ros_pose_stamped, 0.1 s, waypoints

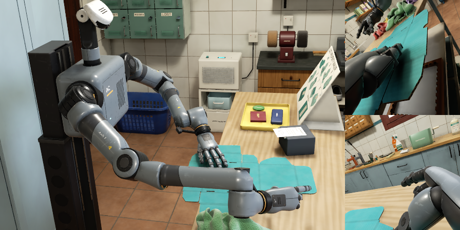R 773 -265 920, 13 87 -48, 98 -6 17, 71, tips 17 -13 122, 29 105 124, 6 44 75, -13 40 67. L 467 48 803, 16 -23 -96, -49 83 -28, 28, tips 58 -103 74, 33 -143 96, 6 -154 101, -22 -144 97. Base. Camera 748 -1454 1688, -24 89 -39, 97 24 -5
right_pose: {position: {x: 0.7725, y: -0.2649, z: 0.9202}, orientation: {x: -0.595, y: -0.622, z: -0.416, w: 0.292}}
right_gripper: {position: 0.0709}
right_thumb: {thumb_x: 0.0168, thumb_y: -0.0129, thumb_z: 0.1219}
right_index: {index_x: 0.0290, index_y: 0.1050, index_z: 0.1235}
right_middle: {middle_x: 0.0056, middle_y: 0.0440, middle_z: 0.0748}
right_ring: {ring_x: -0.0131, ring_y: 0.0403, ring_z: 0.0665}
left_pose: {position: {x: 0.4673, y: 0.0482, z: 0.8026}, orientation: {x: -0.264, y: 0.954, z: -0.132, w: 0.045}}
left_gripper: {position: 0.0283}
left_thumb: {thumb_x: 0.0575, thumb_y: -0.1032, thumb_z: 0.0738}
left_index: {index_x: 0.0333, index_y: -0.1426, index_z: 0.0964}
left_middle: {middle_x: 0.0056, middle_y: -0.1535, middle_z: 0.1005}
left_ring: {ring_x: -0.0218, ring_y: -0.1436, ring_z: 0.0975}
base: {forward: 0.0000, left: 0.0000, turn_left: 0.000}

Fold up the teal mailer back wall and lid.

right_pose: {position: {x: 0.7734, y: -0.2638, z: 0.9198}, orientation: {x: -0.596, y: -0.625, z: -0.413, w: 0.290}}
right_gripper: {position: 0.0707}
right_thumb: {thumb_x: 0.0168, thumb_y: -0.0127, thumb_z: 0.1219}
right_index: {index_x: 0.0291, index_y: 0.1059, index_z: 0.1235}
right_middle: {middle_x: 0.0056, middle_y: 0.0442, middle_z: 0.0750}
right_ring: {ring_x: -0.0129, ring_y: 0.0403, ring_z: 0.0664}
left_pose: {position: {x: 0.4556, y: 0.0518, z: 0.8110}, orientation: {x: -0.259, y: 0.959, z: -0.111, w: 0.040}}
left_gripper: {position: 0.0207}
left_index: {index_x: 0.0325, index_y: -0.1389, index_z: 0.1007}
left_middle: {middle_x: 0.0056, middle_y: -0.1439, middle_z: 0.1106}
left_ring: {ring_x: -0.0220, ring_y: -0.1425, ring_z: 0.0992}
